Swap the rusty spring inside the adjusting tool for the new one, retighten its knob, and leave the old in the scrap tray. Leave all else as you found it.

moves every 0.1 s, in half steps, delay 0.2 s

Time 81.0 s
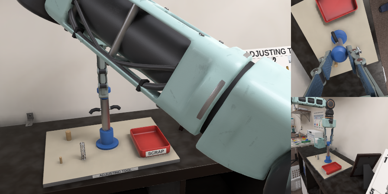C522 R469569432500600498528499404036e474500345

R500500502504390501500
R498500501504390501500
R498500501502390500500
R498502501500392502500
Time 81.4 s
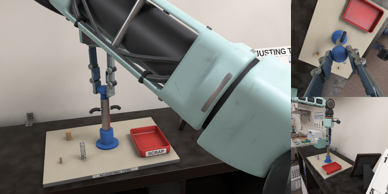C522 R469569432501600500589499455036e475497345

R500502500500390502500
R500502500502388500500
R498502500502390500500
R498502500500392500500
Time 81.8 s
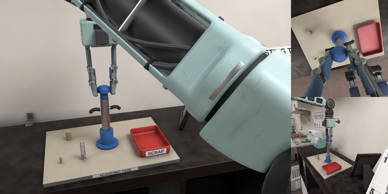C522 R469569432500600500593500536036e478493345

R500502500500392500500
R500502500500388500500
R500502500500390500500
R500502500500390498500
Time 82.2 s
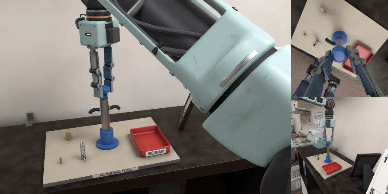C522 R469569432500600500536500593036e482489345

R500502500502390500500
R500502500502390500500
R500502500500392500500
R500502500500390500500
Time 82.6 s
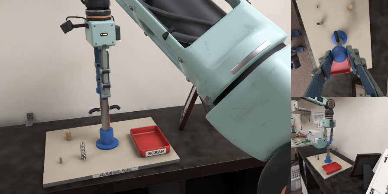C522 R469569432500600500454500589036e486486346

R500502500500398500500e512492503
R500502500500438500500
R500502500500476500500
hold
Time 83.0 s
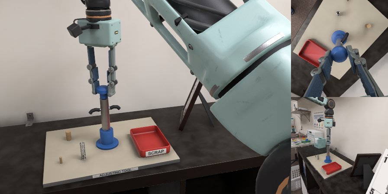C522 R469569432500600500404500529036e489483348

hold
R500502500500502500513
R500502500500512500500
R500502500500548500500
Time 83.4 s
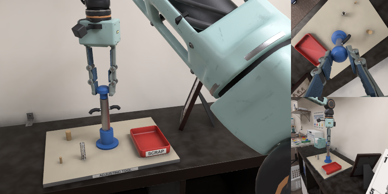C522 R469569432500600500402500518036e489483348

R500500500500588500500
R500500500500606500500
R500500500500610502500
R500500500500610502500
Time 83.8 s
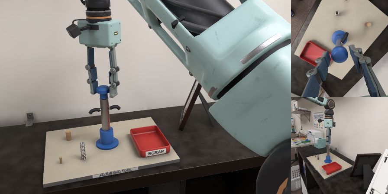C522 R469569432500600500414500551049e488484347

R500498500500610500500
R500500502500608500500
R500500502500610500500
R500500500498610501500
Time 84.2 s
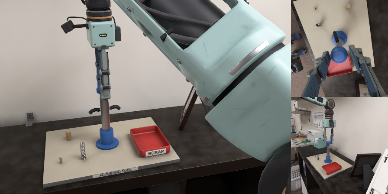C522 R469569432500600500480500598049e484487346

R498500500498608501500
R500500500500610500500
R500500500500608500500
R500500500500608500500
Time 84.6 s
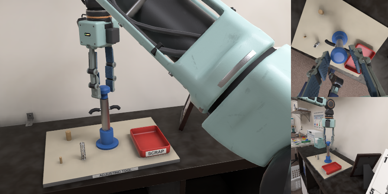C522 R469569432500600500559500581049e480490345

R500500500498608500500
R500500500498608501500
R500500500500610502500
R500502500500612500500e484522498
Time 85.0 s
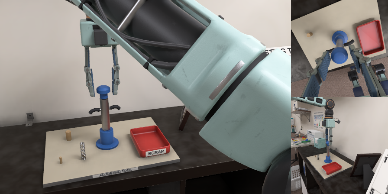C522 R469569432500600500599500511049e477494345

R500500500498608500500
R500500500498610501500
R500500500500608502500
R500502500500608500500
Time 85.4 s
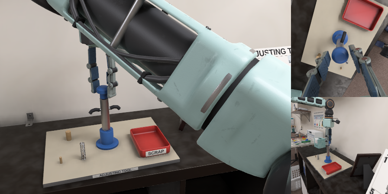C522 R469569432500600500574500433049e474498344

R500500500498610500500
R500500500498610501500
R500500502500608502500
R500500500500610500500
